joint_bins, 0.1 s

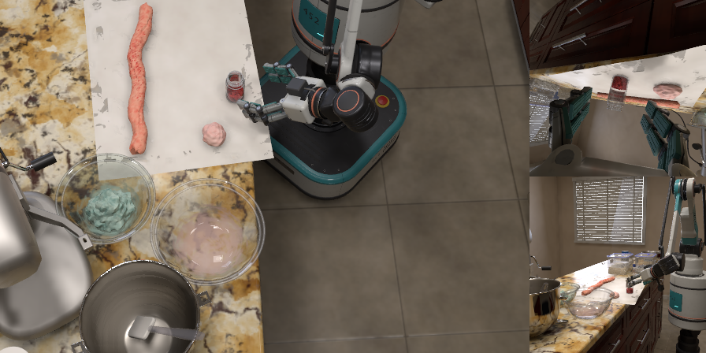R joints -37 40 157 -57 113 -76, 484 101 83, 15 -85 -50, 98 18 0, 96. Torso joints 151. Camera 1175 651 1537, -34 -25 -91, -66 75 4

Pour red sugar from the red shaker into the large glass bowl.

131 129 131 127 126 126 184 128
